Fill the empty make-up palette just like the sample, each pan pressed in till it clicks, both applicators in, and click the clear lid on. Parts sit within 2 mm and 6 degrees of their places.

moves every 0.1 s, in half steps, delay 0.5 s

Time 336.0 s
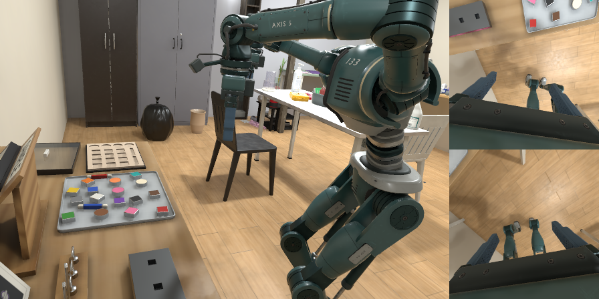C520 R521542530500600500505500600110e549498598 L507550427500600500505500600110e569484387

hold
R500500500500510500500 L516492499
R502498501500524500500 L543480496
R505498503500534500500 L567468495
R507498502500536500500 L584460495
R505498503500536500500 L588458495
R505498503500536500500 L586458494
R507500502500534500500 L569466495
R507500502500534500500 L549478498
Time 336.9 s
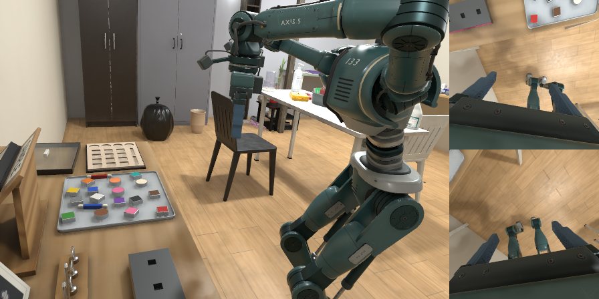C520 R522542530500600500521500598110e549498599 L516546427500600500505500600110e576484383

R506498505500536500500 L527488500
R506496505500536500500 L510494499
R507498504500536500500e507488504
R507498504500534500500
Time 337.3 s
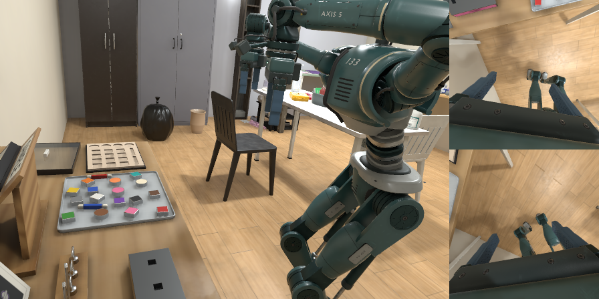C520 R523542530500600500547500588110e550497600 L533537426499600500505500600110e589488376

R507496504500534500500
R507498504500536500500
R507498504500536500500
R507498504500534500500
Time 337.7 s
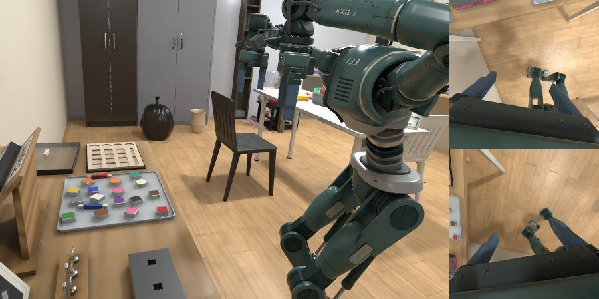C520 R525541531500600500569500572110e551495601 L537536426500600500505500600110e591489375

R507498504500534500500
R507498504499536498500
R507498502499536498500e506488500
R505498503500536500500 Le496506499
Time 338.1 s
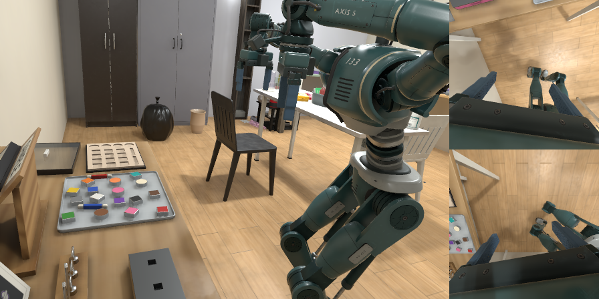C520 R526541532500600500586500551110e553494602 L537536426500600500505500600110e590489375

R505498503500536500500
R505498503500534500500
R507498504500528500500
R512496505500520500500
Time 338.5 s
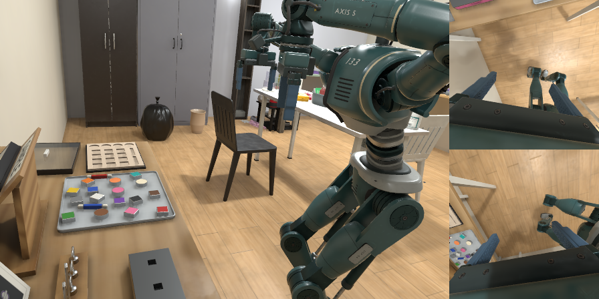C520 R528540533500600500597500526110e554492603 L537536426500600500505500600110e590489375

R510496505500512500500
hold
hold
hold
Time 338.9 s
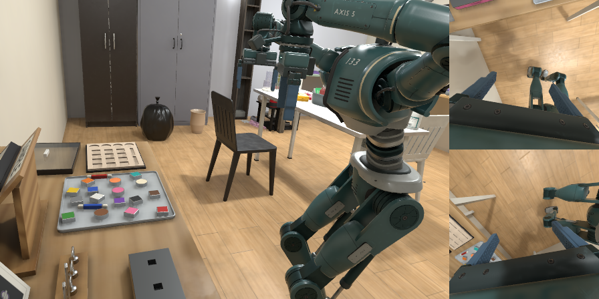C520 R529540534500600500600500501110e556490604 L537536426500600500505500600110e590490375

B502501502
B509504506
B518508511
B527512517
R498502499 B535516523
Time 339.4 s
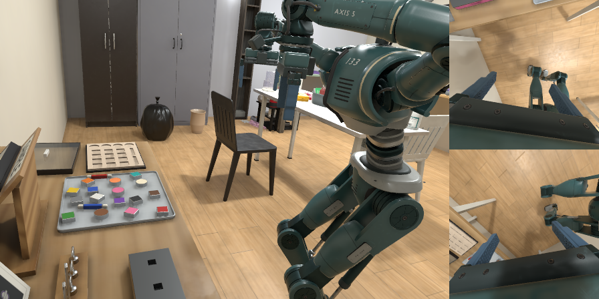C520 R530539534500600500600500495110e556490605 L537536426500600500505500600110e590490375

B541519527
L498502499 B547522531
B553524535
B557527538
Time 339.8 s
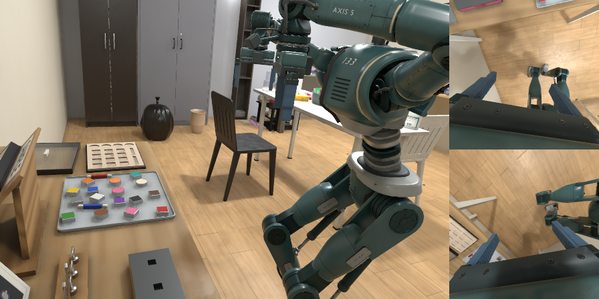C520 R522539529500600500600500499110e546490599 L532536421500600500502500600110e587490371

B559528539
B560529540
B561529541
B560529540
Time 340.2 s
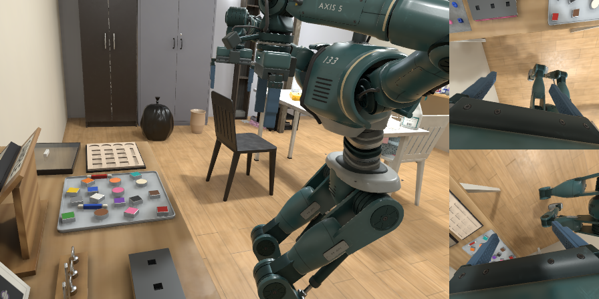C520 R500539510500600500600500508110e516490583 L519536403500600500492500600110e579490359

B558527538
B555526536
B550523533
B544521530
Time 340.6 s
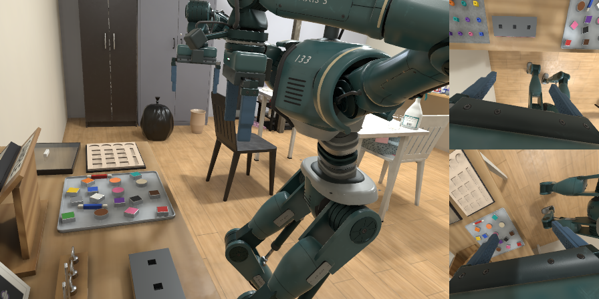C520 R472540483500600500598500520110e480490557 L505536379500600500480500598110e570490343

B537518526
B530514520
B523510515
B514506509
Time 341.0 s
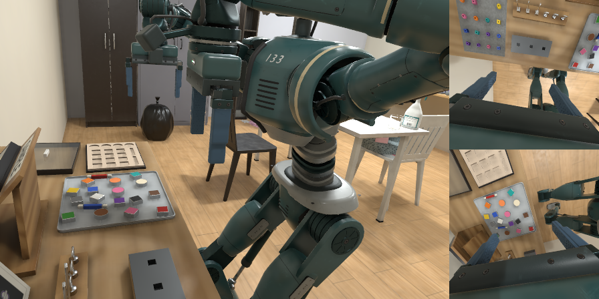C520 R451540455500600500595500531110e450490530 L495536356500600500469500595110e563490327

B506502504
hold
hold
hold
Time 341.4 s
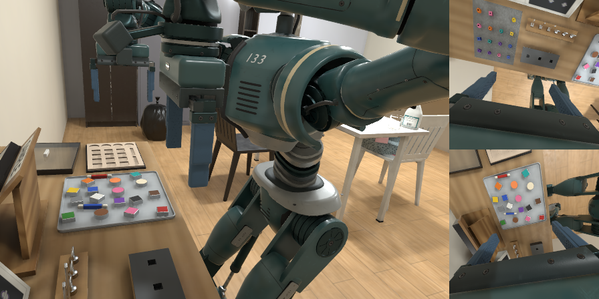C520 R440540437500600500593500537110e434490512 L491536341500600500463500593110e561490317

hold
hold
hold
R490500493500516500500
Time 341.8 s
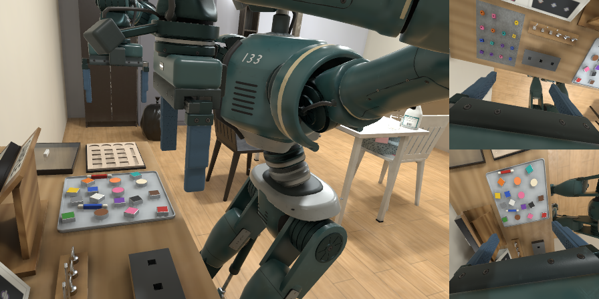C520 R439539436500600500593500538110e433490511 L490536340500600500463500593110e560490316

R477500484500532500500
R464502475500538500500
R453502468500538500500
R448502463500536500500
R445502462500536500500
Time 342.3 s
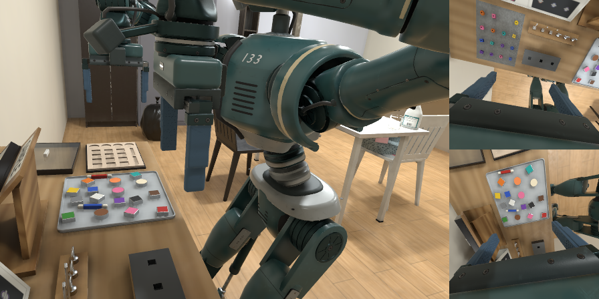C520 R439540436500600500593500536110e433490510 L490536340500600500463500593110e560490316

R445502462500538500500
R445502462501538502500
R445502462501536502500
R443502460498536501500e501498452
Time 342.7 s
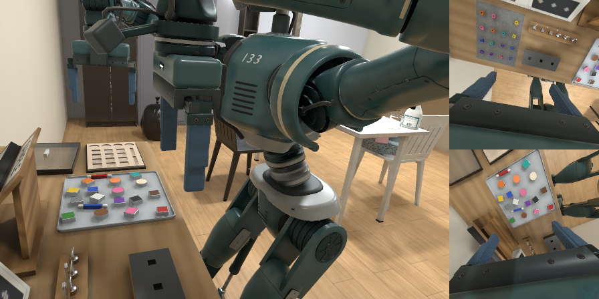C520 R430540430501600500600499509110e432490503 L490536340500600500463500593110e560490316

R443502460498536501500
R445500462501538502500
R448502465501538502500
R451502466498536501500
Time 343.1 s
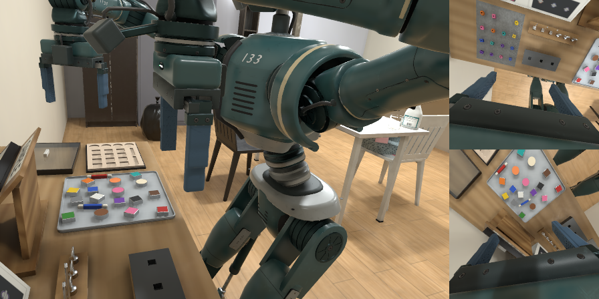C520 R418540421501600500598500480110e431490493 L490536340500600500463500593110e560490316

R456502469498536501500
R463502473501536502500
R471500477501536502500
R476500482500536500500
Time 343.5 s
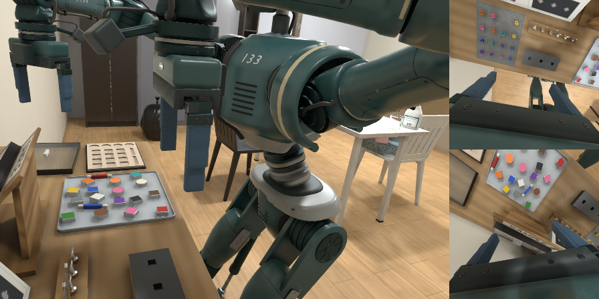C520 R406541413501600500588500453110e431491481 L490536340500600500463500593110e560490316

R480500487500526500500
R485502492501512502500
R492500494
R497500497
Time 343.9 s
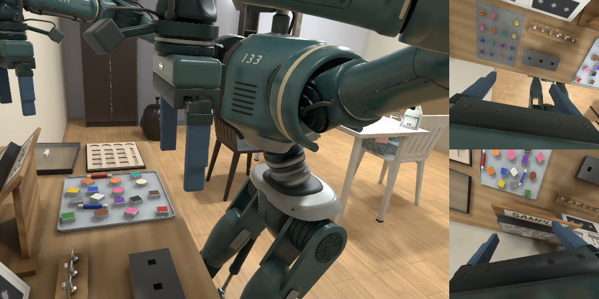C520 R397541406501600500572500431110e433493471 L490536340500600500463500593110e560490316

hold
hold
hold
R511500524500508500460
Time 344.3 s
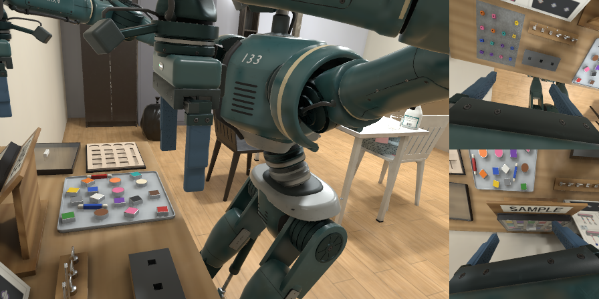C520 R393541404500600500560500420110e434495465 L490536340500600500463500593110e560490316

R525500551500514500460
R536500575499516498460
R544506587499518498460
R541532586500518500460
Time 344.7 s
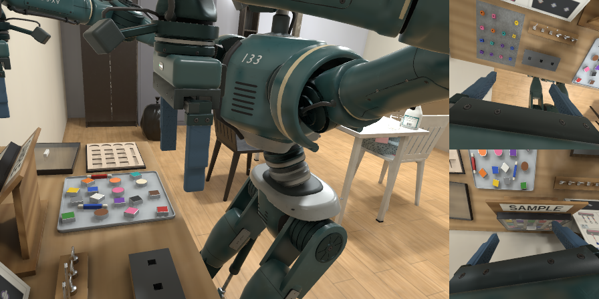C520 R393541404500600500560500420110e434495465 L490536340500600500463500593110e560490316

R532558576500516500460
R519582557499516498466e495520564
R510596541501518498500
R506602534501518498500
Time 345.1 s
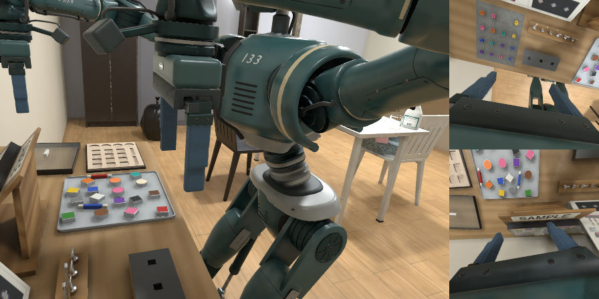C520 R400542418500600500550500413082e431490487 L490536340500600500463500593110e560490316

R504602534499516498500
R504600536500516500500
R504598534500516500500
R504594530500516500500
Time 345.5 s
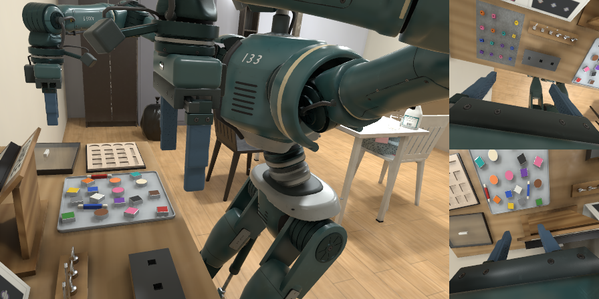C520 R404558431500600500538500408046e430495502 L490536340500600500463500593110e560490316

R503588526500518500500
R501572518500518500500
R501556512500516500500e497520497
R502538506500510500500
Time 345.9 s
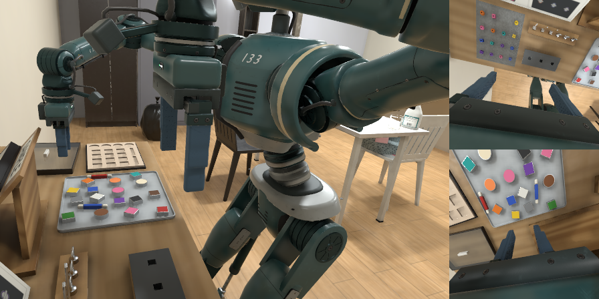C520 R405581439500600500527500404039e428504507 L490536340500600500463500593110e560490316

R501524502500504500500
R500512500
hold
hold
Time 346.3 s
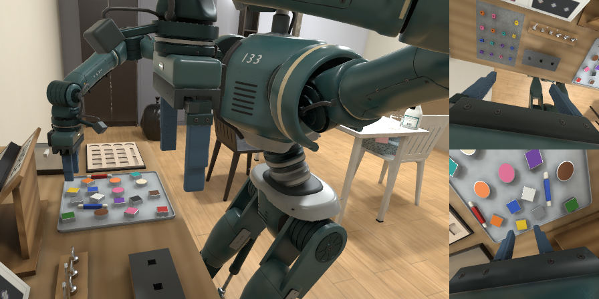C520 R406597444501600500514500401039e427511508 L490536340500600500463500593110e560490316

hold
R498500501
hold
hold
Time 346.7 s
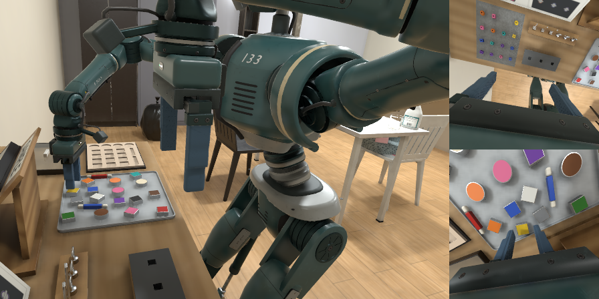C520 R406601444501600500512500401039e427513508 L490536340500600500463500593110e560490316

hold
R497504503500504500500
R491508507
R493514506
R499518502
R502520499
R500518500
R500512500
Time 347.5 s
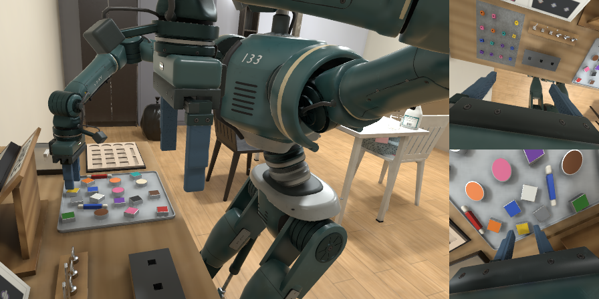C520 R405601444501600500510500401039e427513508 L490536340500600500463500593110e560490316

R500508500
hold
hold
R499500498500500500479
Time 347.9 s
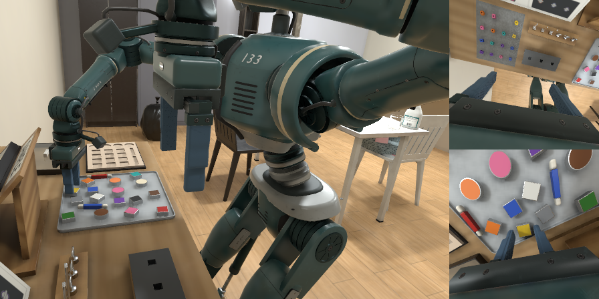C520 R405605445501600500510500401039e426515507 L490536340500600500463500593110e560490316

hold
hold
hold
hold
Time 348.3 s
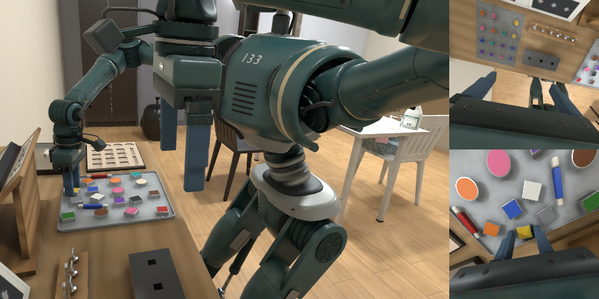C520 R405607445501600500510500401039e426516507 L490536340500600500463500593110e560490316

hold
R500488500
R501476502
R504468505500490500500
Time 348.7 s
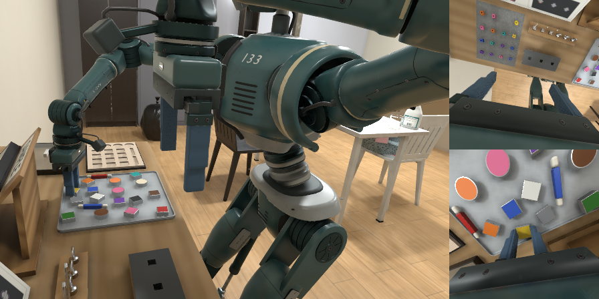C520 R405607445501600500510500401026e426516507 L490536340500600500463500593110e560490316

R506468513500478500500
R510472522500470500500
R515480529500464500500
R516488535500462500500
R519496536500462500500e512490536
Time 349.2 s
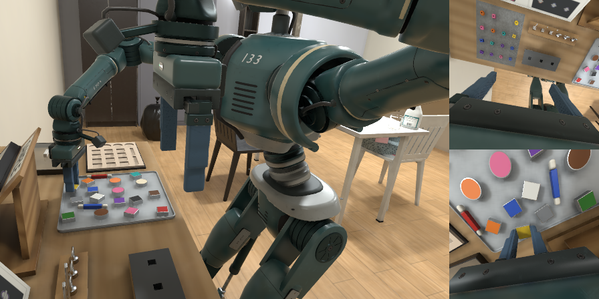C520 R405602445501600500513500401026e427514508 L490536340500600500463500593110e560490316

R517498537500462500500
R515500537500464500500
R514502540500464500500
R510500541500462500500
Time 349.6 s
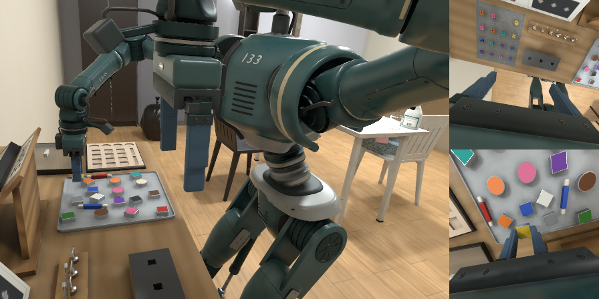C520 R408598451500600500538500408026e429511516 L490536340500600500463500593110e560490316

R503500541500462500500
R501500541500464500500
R497500540500464500500
R495500539500462500500
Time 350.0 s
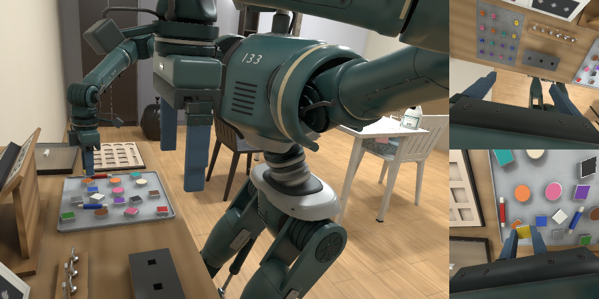C520 R411597459500600500563500422026e432510524 L490536340500600500463500593110e560490316

R493500540500462500500
R491500540500462500500e523512535
R488500539500462500500
R488500537500462500500
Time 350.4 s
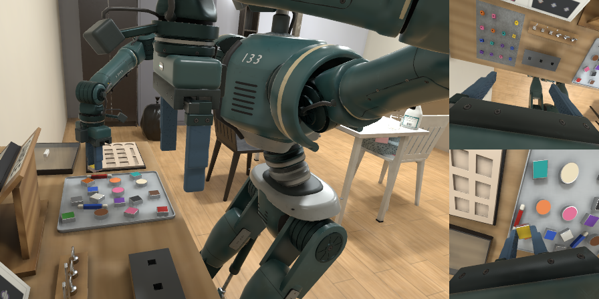C520 R412597469500600500582500443026e436511532 L490536340500600500463500593110e560490316

R489500532500462500500
R490502530500464500500
R491502527501464502500
R492502523501462502500
